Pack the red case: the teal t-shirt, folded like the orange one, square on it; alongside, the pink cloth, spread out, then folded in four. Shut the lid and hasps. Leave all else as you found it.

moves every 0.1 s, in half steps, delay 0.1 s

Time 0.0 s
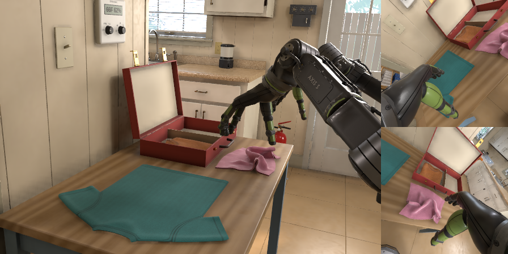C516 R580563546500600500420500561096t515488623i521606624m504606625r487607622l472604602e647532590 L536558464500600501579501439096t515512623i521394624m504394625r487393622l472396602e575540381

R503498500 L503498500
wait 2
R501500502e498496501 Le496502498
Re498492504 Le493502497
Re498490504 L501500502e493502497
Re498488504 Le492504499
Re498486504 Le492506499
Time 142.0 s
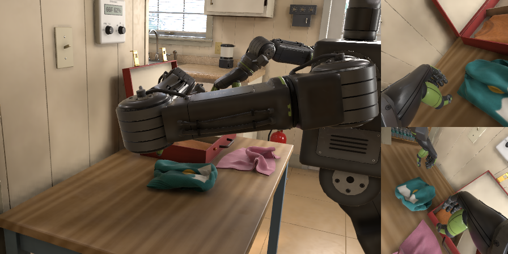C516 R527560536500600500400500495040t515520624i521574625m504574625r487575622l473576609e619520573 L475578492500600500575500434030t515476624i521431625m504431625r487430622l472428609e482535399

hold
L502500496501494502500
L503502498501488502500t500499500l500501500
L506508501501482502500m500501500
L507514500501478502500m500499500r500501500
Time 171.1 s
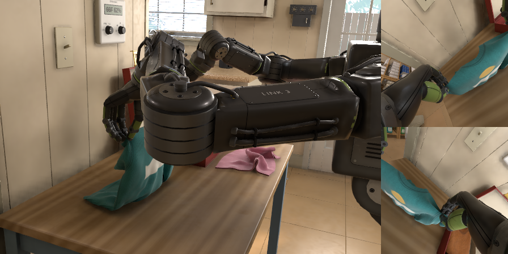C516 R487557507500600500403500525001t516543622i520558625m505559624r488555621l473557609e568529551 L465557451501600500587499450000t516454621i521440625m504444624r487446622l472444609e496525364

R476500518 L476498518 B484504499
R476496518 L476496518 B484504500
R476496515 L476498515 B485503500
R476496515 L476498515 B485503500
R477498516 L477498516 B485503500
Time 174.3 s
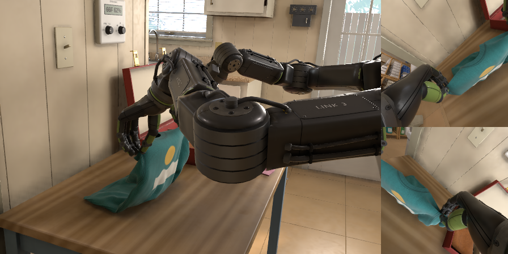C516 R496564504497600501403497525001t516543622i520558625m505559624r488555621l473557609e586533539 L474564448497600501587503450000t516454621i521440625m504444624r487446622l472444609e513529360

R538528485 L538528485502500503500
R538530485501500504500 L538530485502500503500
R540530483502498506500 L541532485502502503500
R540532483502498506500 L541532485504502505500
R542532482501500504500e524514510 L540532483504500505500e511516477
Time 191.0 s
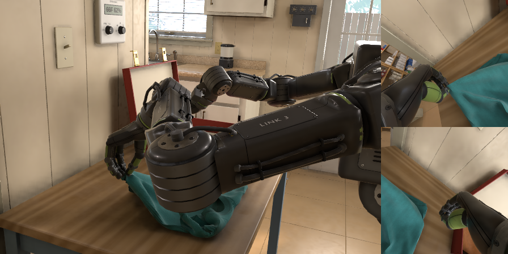C516 R489577506495600502408494538000t515547621i522554625m504552623r488549621l472552609e574545544 L465577449495600502592505462000t516455622i520441625m504445623r487448621l472445609e498540362

R509484496i499497500r500502500l500501500
R504496499500500500500
Rt501504499i499494498m500499499 L500498500500500500500
R502498499t501503499i500495499
hold
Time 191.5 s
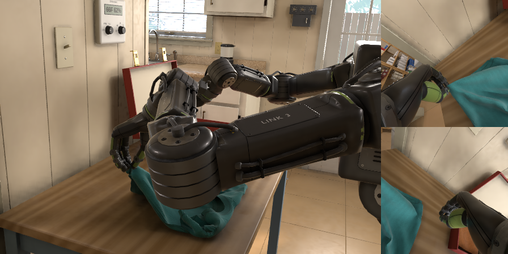C516 R491573505495600502408494538000t514543624i521553626m504551625r488551621l472552609e574543545 L467573448495600502592505462000t516455622i520441625m504445623r487448621l472445609e498538361

hold
R493506497500502500500
R482516496500504500500t501499500i499499499m500501500r500502500l500503500
R474524492499504498500t501494500i500504499m500506500r500506500l500506500
R467528489499506498500t501493500i500505499r500506500l500506500
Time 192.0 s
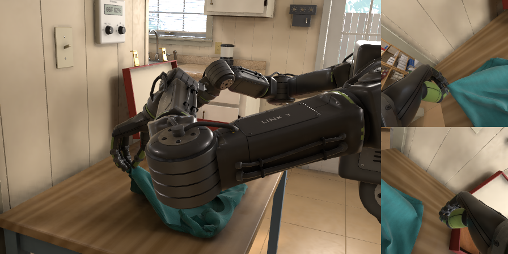C516 R489575505495600502408495539000t515543624i521552626m504551625r488551621l472553609e573544544 L468573448495600502592505462000t516455622i520441625m504445623r487448621l472445609e498538361

R465532486500508500500t500490501i500509500m500509501r500509500l500508500
R467536485500508500500t500493501i500506501l500506500
R470540482500508500500t500492500i500508500m500508500r500508500l500508500 L503498498
R472542481500508500500t500495500i500504500r500505500
R475542479500506500500t500496500i500504500r500504500l500504500
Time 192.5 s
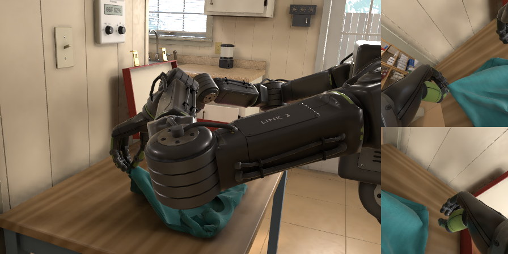C516 R480585501497600502411496545015t515532624i521562626m504562625r488563621l472564609e565548536 L468573448495600502592505462000t516455622i520441625m504445623r487448621l472445609e498538361

R478540479500506500500i500502500l500502500
R480540480
R485538479500502503500t500499500m500501500l500501500e485512476
R490530483500502503500
R492522486
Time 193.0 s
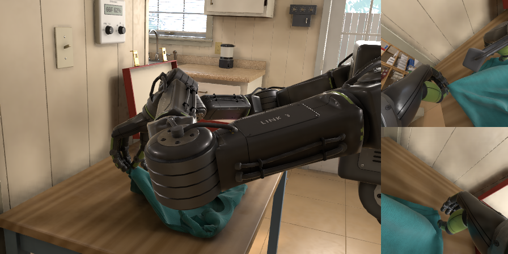C516 R473597495497600502413497549023t515528624i521566626m503566625r488567621l472568609e560553528 L467573448495600502592505462000t516455622i520441625m504445623r487448621l472445609e498538361

R497512492500502500500
hold
hold
hold
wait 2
R504502499
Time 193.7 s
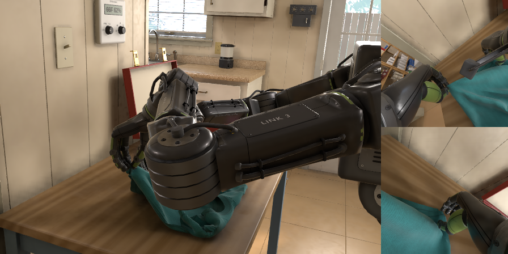C516 R472600493497600502414496550023t515528624i521566625m503566625r488567621l472569609e559554526 L468573448495600502592505462000t516455622i520441625m504445623r487448621l472445609e498539361

R506504501
R506506501
R506508501
R506508501
R504506499
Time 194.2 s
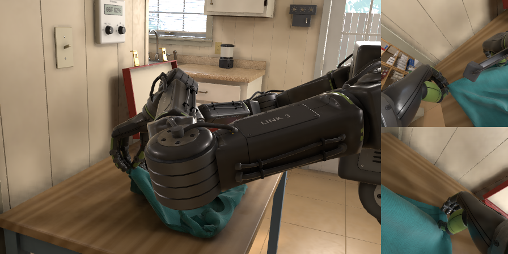C516 R473602493497600502414497550023t515528624i521566625m503566625r488567621l472569609e560555526 L468573448495600502592505462000t516455622i520441625m504445623r487448621l472445609e498539361

R504506499
R504508499
R503508500
R503508500
R503508500
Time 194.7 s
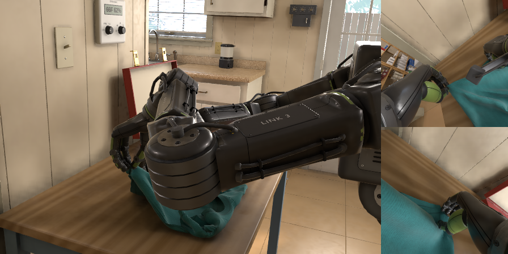C516 R473605493497600502414496550023t515528624i521566625m503566625r488567621l472569609e560556525 L468573448495600502592505462000t516455622i520441625m504445623r487448621l472445609e498539361

R503508500
R503508498
R503498500i500501500
Rm501500500
hold
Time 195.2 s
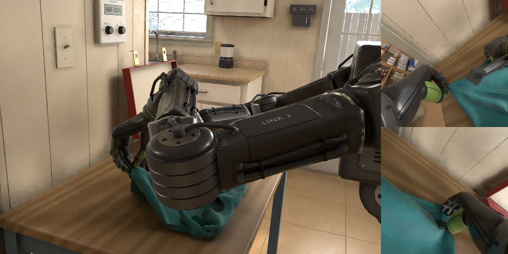C516 R473605493497600502414496550023t515528624i521566625m504566625r488567621l472569609e560557525 L468573448495600502592505462000t516455622i520441625m504445623r487448621l472445609e498539361

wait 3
Rt500499500i499501500
R502500499
R502502499
hold
R503504500
Ri501501501m499500501
Rt501499501
Rm499501501
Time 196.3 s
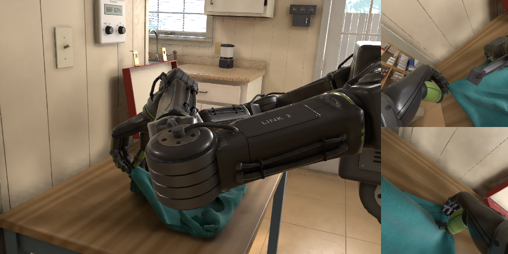C516 R473606493497600502414496550023t515527624i521566626m504566625r488567621l472569609e560557525 L468573448495600502592505462000t516455622i520441625m504445623r487448621l472445609e498539361

Rt501501500i500499500m500499500r500494500l500494500
R504504499t501508498i500495499m501497499r500493500l500493500
R506504498t501513497i500492498m501496499r500494500l500494500
R508504497t502518494i500490497m500495498
Ri500492498m500496499r500498500l500498500
R506502498t501508497m500497499r500498500
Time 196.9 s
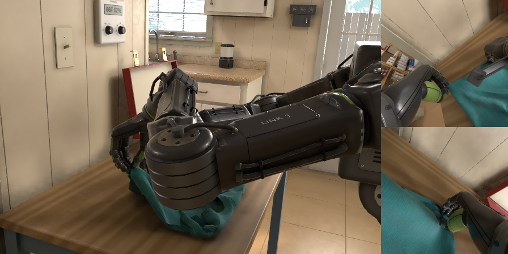C516 R474606493497600502414496550006t516540622i521559624m504561624r488560621l472562609e561557525 L467573448495600502592505462000t516455622i520441625m504445623r487448621l472445609e498539361

R509502499i499496499l500498500
Rt500505499i499495499m500498500r500498500
R507504500t500506498i499494498m500498500l501498500
R507504500m500497500r500498500
R509504499t501507498i500493498r500498500l500498500
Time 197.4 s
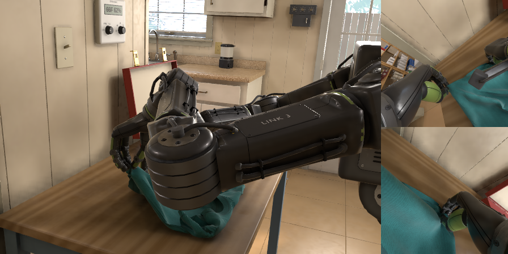C516 R474606492496600502414496550000t516543621i520558624m504559624r488557621l472559609e561558525 L468573448495600502592505462000t516455622i520441625m504445623r487448621l472445609e498539361

hold
R506506498m500497499
R506506498t501507497i500492497r500499500l500499500
Rt501508497
R504504499
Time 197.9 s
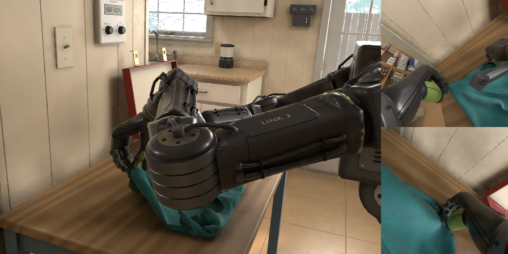C516 R475606492496600502414496550000t516544621i521558624m504557624r488555621l472557609e561558525 L468573448495600502592505462000t516455622i520441625m504445623r487448621l472445609e498539361

Rl500499500
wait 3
R508496504
R511488509500498500500r500499500 L503496500
R512480513m500497499
R512472513500496500500i499491498 L504494499
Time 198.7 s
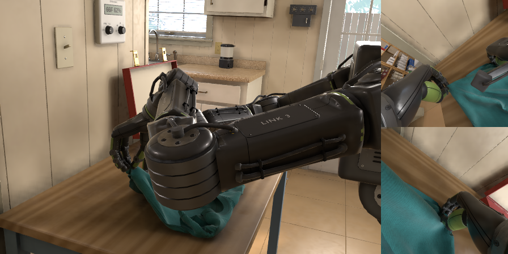C516 R476605493497600502413496550000t516544621i521558624m504557624r488554621l472556609e562558527 L467573448495600502592505462000t516455622i520441625m504445623r487448621l472445609e498539361

R513468515500496500500 L504492499
R516466515500496500500 L504492499
R517462513500496500500t501510497i500491497m500498500r500499500l500499500 L507492500
R519460513500496500500 L507490500
R521458512501496502500m500497499r500499500l500499500 L508488497
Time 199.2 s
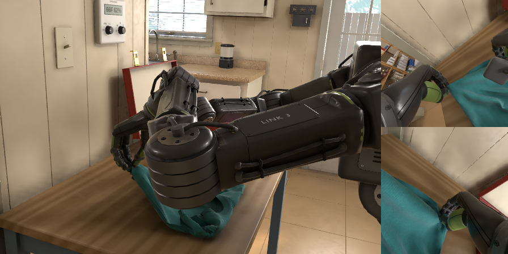C516 R480597496496600502412496547000t516543622i521557625m504555624r488553621l472556609e565555532 L468572448495600502592505462000t516455622i520441625m504445623r487448621l472445609e498538361

R520456510501496502500t500511496i499489496r500498500l501498500 L508486497
R520454508501496502500m501496499e508476521 L509484499
R524450505501496502500 L510484497501500502500
R528448504501496502500 L514482495502500503500
R530446503502498503500 L515478494501500504500
